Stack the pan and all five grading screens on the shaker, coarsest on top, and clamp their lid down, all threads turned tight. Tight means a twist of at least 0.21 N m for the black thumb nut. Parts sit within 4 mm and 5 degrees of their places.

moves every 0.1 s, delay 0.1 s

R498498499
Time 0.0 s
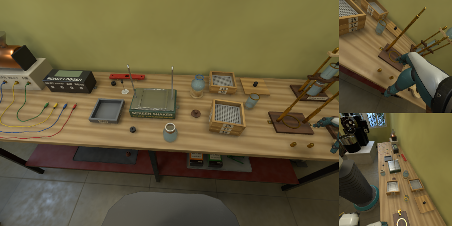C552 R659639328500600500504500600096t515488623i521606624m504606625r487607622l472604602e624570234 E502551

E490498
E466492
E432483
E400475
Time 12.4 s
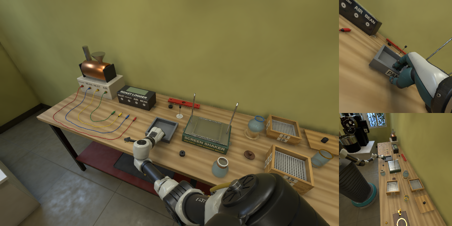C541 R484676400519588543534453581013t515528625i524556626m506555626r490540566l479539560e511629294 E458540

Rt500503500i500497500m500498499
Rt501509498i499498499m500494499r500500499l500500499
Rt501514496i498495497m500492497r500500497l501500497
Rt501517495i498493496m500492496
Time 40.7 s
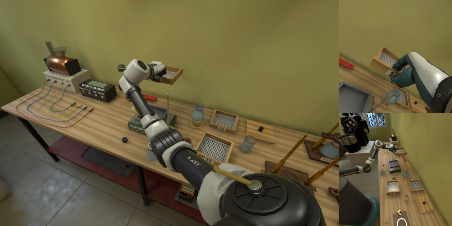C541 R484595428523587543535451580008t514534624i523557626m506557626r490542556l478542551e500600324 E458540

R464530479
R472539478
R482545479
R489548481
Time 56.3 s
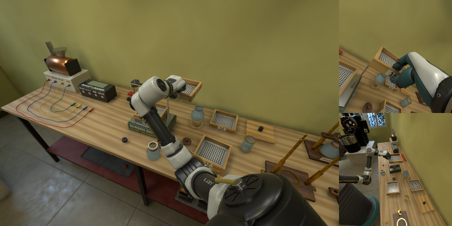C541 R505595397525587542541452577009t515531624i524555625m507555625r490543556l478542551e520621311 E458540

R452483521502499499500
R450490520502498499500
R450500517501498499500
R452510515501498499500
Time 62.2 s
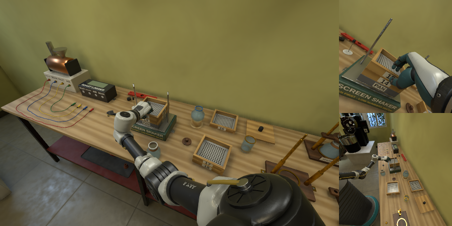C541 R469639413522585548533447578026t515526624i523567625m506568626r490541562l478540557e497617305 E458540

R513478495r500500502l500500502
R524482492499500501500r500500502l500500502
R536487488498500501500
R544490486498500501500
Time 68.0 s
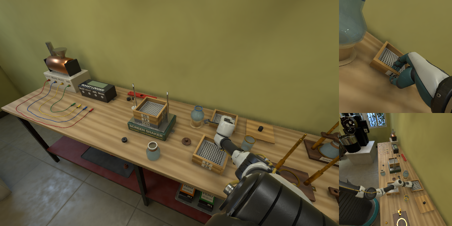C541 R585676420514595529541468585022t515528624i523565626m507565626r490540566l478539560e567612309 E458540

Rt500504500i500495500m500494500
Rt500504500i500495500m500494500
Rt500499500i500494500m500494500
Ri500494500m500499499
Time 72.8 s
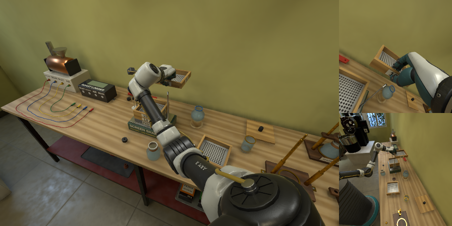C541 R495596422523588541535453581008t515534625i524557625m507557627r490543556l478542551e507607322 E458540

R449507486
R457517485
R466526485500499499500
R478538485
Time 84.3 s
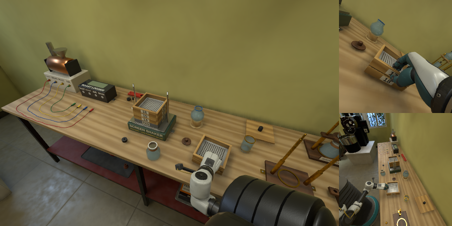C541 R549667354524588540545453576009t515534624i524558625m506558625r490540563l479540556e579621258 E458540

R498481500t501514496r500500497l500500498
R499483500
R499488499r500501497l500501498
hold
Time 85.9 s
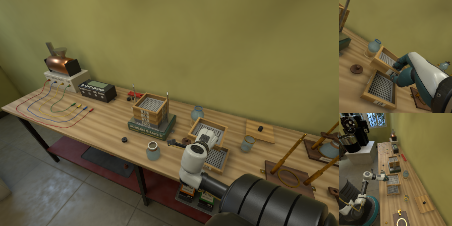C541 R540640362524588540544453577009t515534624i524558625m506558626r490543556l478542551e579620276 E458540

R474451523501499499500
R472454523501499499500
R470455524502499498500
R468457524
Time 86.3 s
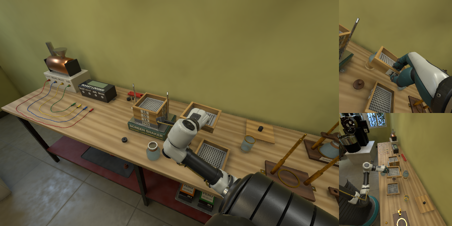C541 R529618373524588540543453577009t515534624i524558625m506558626r490543556l478542551e561626291 E458540

R466459525501499499500
R463463526501498499500
R460467527
R457472527502499499500
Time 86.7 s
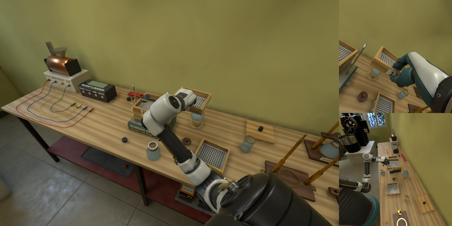C541 R516602384525588541541452578009t515534624i524558625m506558626r490543556l478542551e532627303 E458540

R455476526502499499500
R452481526502498499500
R451487526502498499500
R452494525501498499500
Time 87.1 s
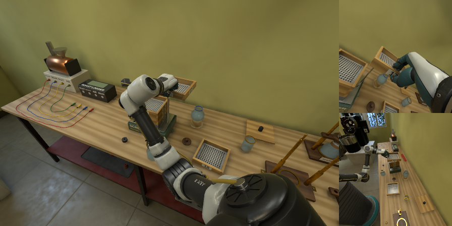C541 R497593396526587542539451578009t515534624i524558625m506558626r490543556l478542551e507618309 E458540

R451500525501498499500
R453508523502498499500
R458517520502498499500t502514496m500489494
R468528514502498499500
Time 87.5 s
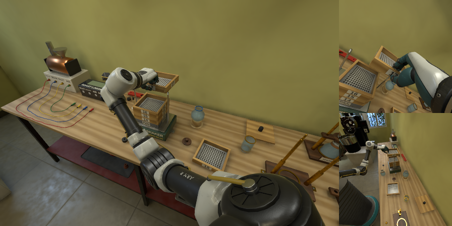C541 R477594407527587542536450579009t515534624i524558625m506558626r490543556l478542551e492608312 E458540

R478538509501498499500
R489543504501498499500
R497541500
R501533497
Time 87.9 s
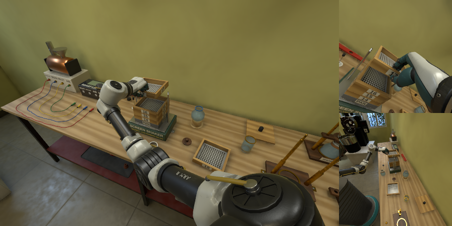C541 R467609412527586543533449580009t515533624i524557625m507558626r490543556l478542551e489608310 E458540

R502523496
R501512497
R501505498
R500501499
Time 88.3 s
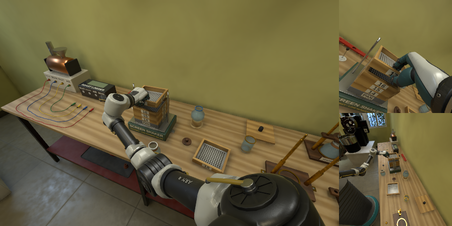C541 R467620412527586544533449580009t515533624i524557625m507558626r490543556l478542551e491611308 E458540

hold
R500497498
hold
hold
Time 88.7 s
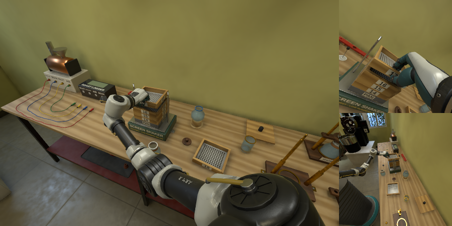C541 R467621412527586544533449579009t515533624i524557625m507558626r490543556l478542551e491612308 E458540

hold
R500497498
R501496497
hold
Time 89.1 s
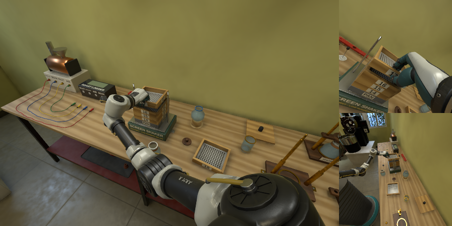C541 R467621412527586544533449579009t515533624i524557625m507558626r490543556l478542551e492612308 E458540

R501497497
Rt503514496m499489494
hold
hold
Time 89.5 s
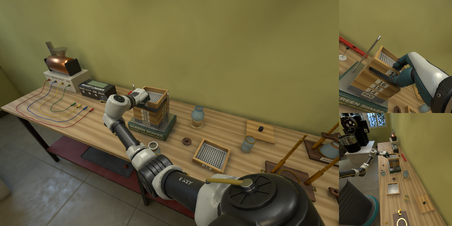C541 R468621412527586544533449580009t515533624i524557625m507558626r490543556l478542551e492612307 E458540

R501502498501501499500
R502507497501502500500
R502510497
R501508498501501500500
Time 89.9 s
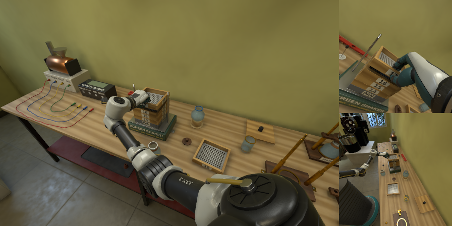C541 R468624411527586543535449579009t515533624i524557625m507557626r490543556l478542551e492612307 E458540

R499504499
R497500501
R496498502
R497497503
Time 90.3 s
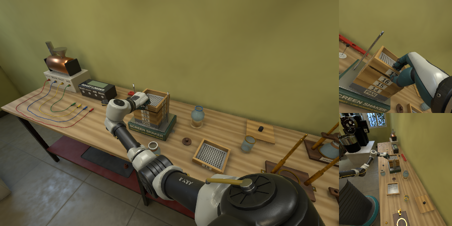C541 R467626412528586543535449579009t515533624i524557625m507557626r490543556l478542551e492612307 E458540

R498499502502500501500
R500501501504499502500
R501503499504499502500
R502502498504499501500
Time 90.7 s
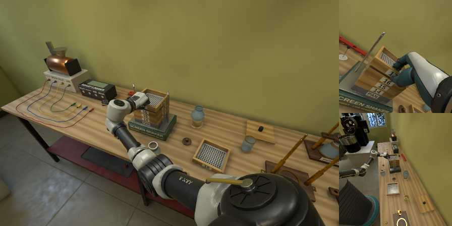C541 R467627414526585546535447577009t516533624i524557625m507557625r490543556l478542551e492612308 E458540

R502501497
R502500495502500500500
R502500495
R501499496
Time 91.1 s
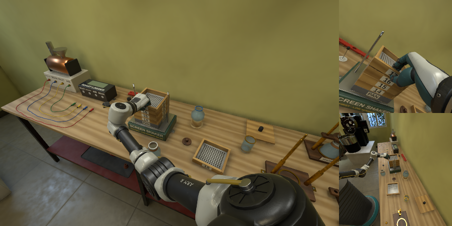C541 R468628413525584548535446576009t516533624i524557625m507557625r490543556l478542551e494614306 E458540

R501497497501499500500
hold
hold
hold
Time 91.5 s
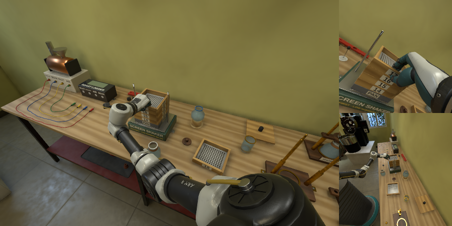C541 R468629412524584549535446576009t515533624i524557625m507557625r490543556l478542551e494615305 E458540

R500498499500501500500t501509498i499495499m499493497
Rt500501500i500499500m500499500
Rt500498500i500502500m500502500
R500498498t500496500i500504500m500504500
Rt500492500i500508500m500510499r500499501l500499501
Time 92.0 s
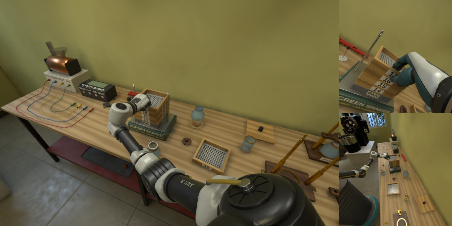C541 R468629413524584548536446576012t515532625i524559626m507559626r490543556l478542551e494615306 E458540

Rt500492500i500508500m500510499r500499502
Rt500497500m500506500r500498506l501498505
Ri500502500m500501500r500499504l501499503
R500495498t500502500l501499506
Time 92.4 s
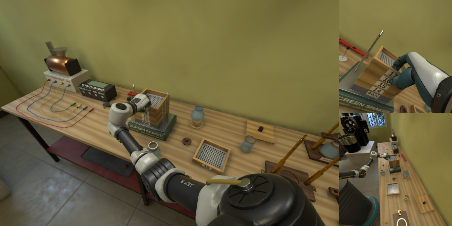C541 R468629413525584548536446576028t515524625i524567626m507569625r490541558l478540553e494615306 E458540

R500488498r501498503
R501481498r501498503l500499504
R502480496r500499503l500500502
R507483492
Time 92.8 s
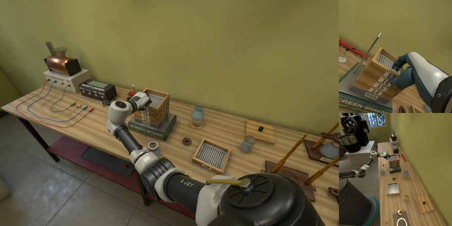C541 R468625412525584548535446576026t515526625i524567626m507568625r490539563l478539558e494614306 E458540

R515490484r500500502
R523495476500501500500r500501502
R531499468499501501500
R536501463499501501500
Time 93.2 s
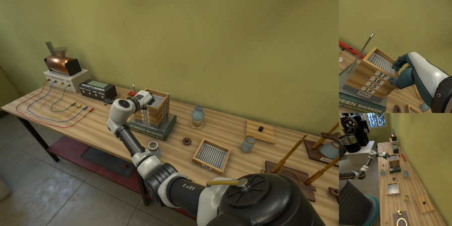C541 R472621408524584548535446576026t515526625i524567626m507568625r490539565l478539559e498619302 E458540

R539503461499502500500
R540505462499502500500
R541509463499502500500
R542513465499502501500
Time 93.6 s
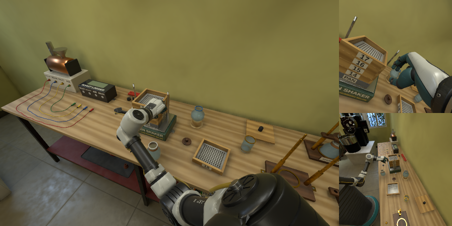C541 R489623392524585547538448576026t515526625i524567626m507568625r490540566l478539559e510630291 E458540

R542519468498503501500
R542523471498503501500
R540527475
R540530476498502500500
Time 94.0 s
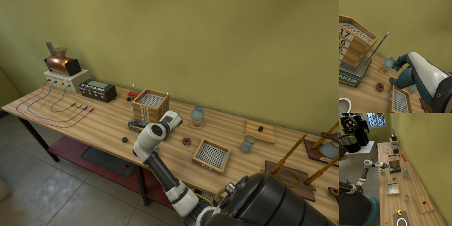C541 R507631378524586544541450576026t515526625i524567626m507568625r490540566l478539559e529636280 E458540

R539530477
R540529477499502500500
R540529476
R539530476499501501500
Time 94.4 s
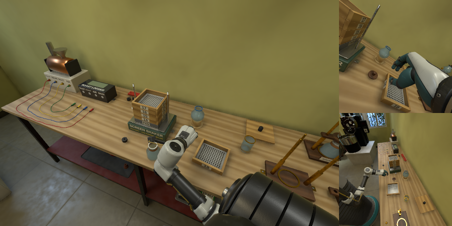C541 R524644369524587542543451576026t515526625i524567626m507568625r490540566l478539559e552635270 E458540

R538529477499501501500
R537528478
R533526480
R525521484
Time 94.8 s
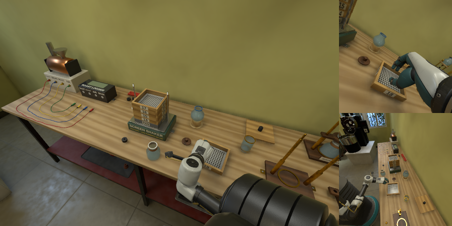C541 R540656359524588541544452576026t515526625i524567626m507568625r490540566l478539559e573626262 E458540

R516515489
R508510494
R504505497
hold
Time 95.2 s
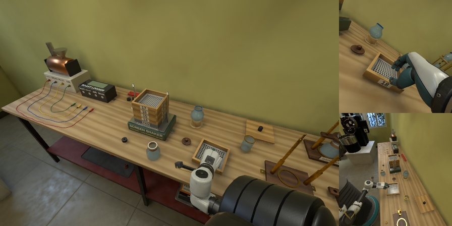C541 R548664354524588541544452576026t515526625i524567626m507568625r490540566l478539559e581620258 E458540

R499500500
hold
R499499500
hold
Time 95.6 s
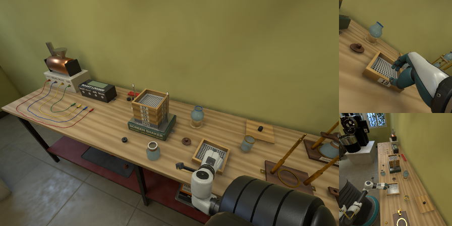C541 R549665354524588541544453576026t515526625i524567626m507568625r490540566l478539559e581620258 E458540

R499501500
R498508501499501500500
R498515501
R498519501
R498520500
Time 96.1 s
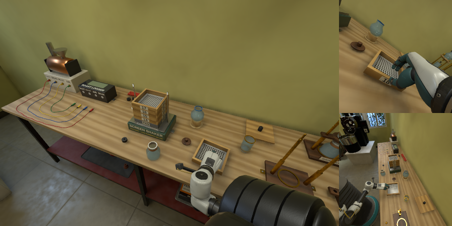C541 R549668354524588540545453576026t515526625i524567626m507568625r490540566l478539559e579621258 E458540

R498517500
R499511500
R499504500
hold
